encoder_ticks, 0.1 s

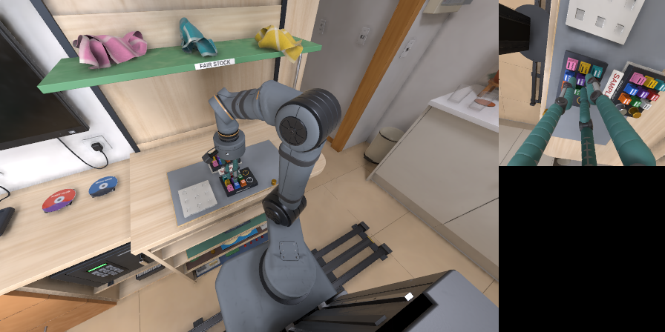R joints 25 -47 -6 118 -23 80 28, 419 23 64, 0 0 -100, 48 88 0, 23. Torso joints 609. Base. Head -24 48. Camera 12 136 582, 61 -28 -74, -41 -91 0
2329,1515,1980,3396,1791,2958,2369,23,609,0,0,2048,1772,2591

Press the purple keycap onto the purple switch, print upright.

2327,1514,1975,3393,1787,2966,2369,23,609,0,0,2048,1772,2591
